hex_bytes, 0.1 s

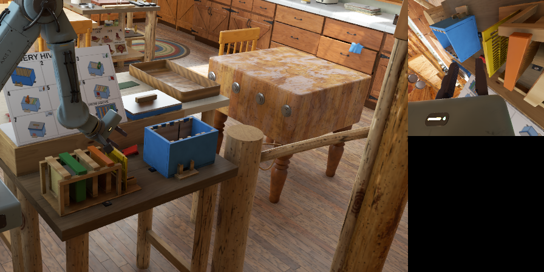R -213 672 1294, 57 67 47, -52 74 -43, 33. Base. Camera 852, 4 43 90, 99 -10 0

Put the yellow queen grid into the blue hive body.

7E68398368008008008AB800800800
